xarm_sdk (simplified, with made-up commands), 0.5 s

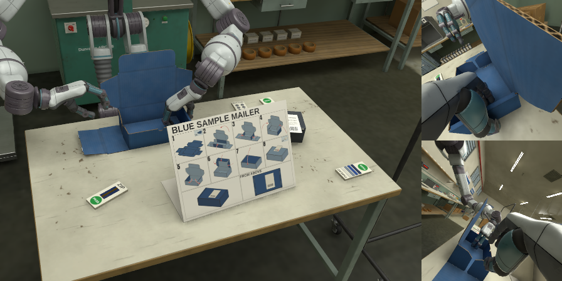R 661 -226 156, -1 63 -78, -1 78 63, 36, tips 22 31 153, 30 87 154, 6 88 154. L 642 86 28, -10 12 -99, -1 99 12, 44, tips 21 -26 153, 30 -90 154, 6 -90 155. Base. Camera 1907 -371 1019, -71 33 -62, 37 93 8
right.set_servo_cartesian([660.8, -225.5, 156.3, 141.0, -0.1, -179.2])
right.set_gripper_position(256)
right.move_thumb(21.6, 31.5, 152.9)
right.move_index(29.9, 87.2, 154.4)
right.move_middle(5.8, 88.3, 154.3)
left.set_servo_cartesian([642.5, 85.9, 28.1, 173.0, -5.8, -178.8])
left.set_gripper_position(316)
left.move_thumb(21.4, -25.5, 153.3)
left.move_index(29.8, -90.1, 154.5)
left.move_middle(5.9, -90.3, 154.6)
base.move(0.0, 0.0, 0.0)

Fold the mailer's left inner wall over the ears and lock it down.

right.set_servo_cartesian([663.9, -295.0, 47.9, 147.8, 0.0, -179.2])
right.set_gripper_position(197)
right.move_thumb(21.6, 37.3, 152.1)
right.move_index(29.8, 80.5, 154.0)
right.move_middle(5.8, 82.6, 154.3)
left.set_servo_cartesian([640.8, 86.2, 18.1, 172.1, -6.8, -178.7])
left.set_gripper_position(377)
left.move_thumb(21.5, -25.3, 153.3)
left.move_middle(5.7, -106.4, 159.2)
base.move(0.0, -0.1, 0.0)
